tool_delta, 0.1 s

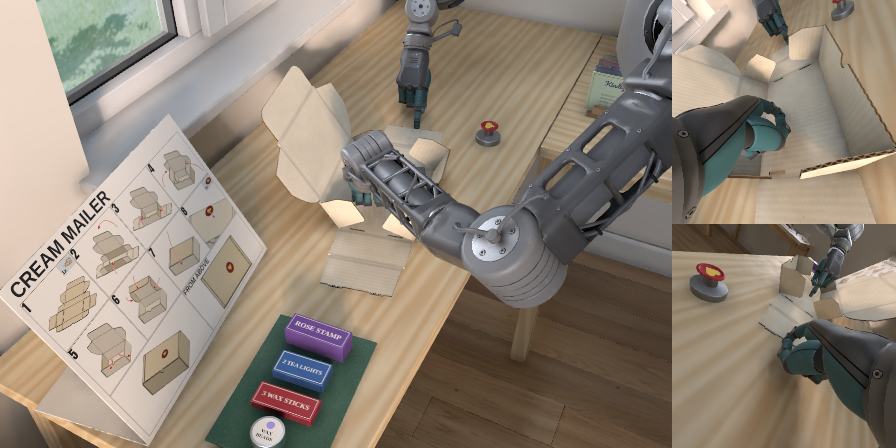R 164 866 1381, 1 100 -2, -28 -1 -96, 0, tips 32 78 95, 28 107 122, 5 40 64, -10 37 59. L 48 858 1002, 1 100 -7, 6 -7 -100, 0, tips 32 -78 94, 29 -110 121, 6 -40 64, -10 -38 59. Base. Camera 873, -2 66 75, 100 2 0

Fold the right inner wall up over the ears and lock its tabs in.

R501507502501500500500t500500500i499501500m500500500r500500500 L500505513493499498500t501501500i495509503m500500500r500500500 B500500500
